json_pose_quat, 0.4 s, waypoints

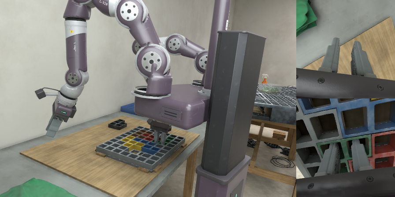R 231 -119 36, -1 1 -100, 98 19 0, 25. L 350 384 184, 35 24 -91, 87 -44 22, 25. Base. Camera -408 768 496, 62 -75 -21, -76 -65 8
{"right": {"position": [0.231, -0.119, 0.036], "rotation": [0.004, -0.635, -0.772, -0.001], "gripper": 0.025}, "left": {"position": [0.350, 0.384, 0.184], "rotation": [0.008, -0.822, -0.527, -0.217], "gripper": 0.025}, "base": [0.000, 0.000, 0.000]}

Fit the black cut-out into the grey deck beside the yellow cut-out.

{"right": {"position": [0.235, -0.120, 0.078], "rotation": [0.001, -0.625, -0.780, -0.003]}, "left": {"position": [0.349, 0.384, 0.184], "rotation": [0.008, -0.822, -0.527, -0.218]}}
